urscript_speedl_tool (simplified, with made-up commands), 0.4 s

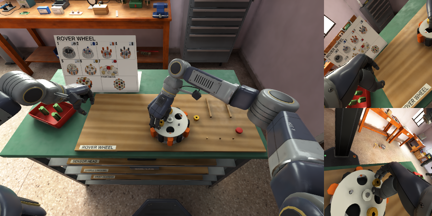R -2 542 342, 0 100 0, -69 0 -72, 29, tips 15 25 125, 23 69 125, 6 69 126, -10 40 66, -21 39 60. L -294 464 366, 0 100 0, -26 0 -96, 23, tips 15 -20 125, 15 -73 126, 7 -44 74, -10 -40 66, -21 -39 60. Base. Head 0 52. Camera 638, 0 79 61, 100 0 0

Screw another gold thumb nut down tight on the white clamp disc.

right: speedl(in_tool([-0.002, 0.002, -0.003, 0.00, -0.02, -1.52]), a=5)
right: rq_move(239)
right: set_thumb([0.002, 0.017, -0.002])
right: set_index([0.000, -0.014, 0.000])
right: set_middle([0.000, -0.016, -0.002])
right: set_ring([0.000, 0.000, 0.000])
right: set_little([0.000, 0.000, 0.000])
left: speedl(in_tool([-0.002, 0.000, 0.001, 0.00, 0.00, 0.00]), a=5)
left: rq_move(193)
left: set_thumb([0.000, 0.000, 0.000])
left: set_index([0.000, 0.000, 0.000])
left: set_middle([0.000, 0.000, 0.000])
left: set_ring([0.000, 0.000, 0.000])
left: set_little([0.000, 0.000, 0.000])
set_base([0.000, 0.000, 0.000])
set_head([0.00, 0.00])
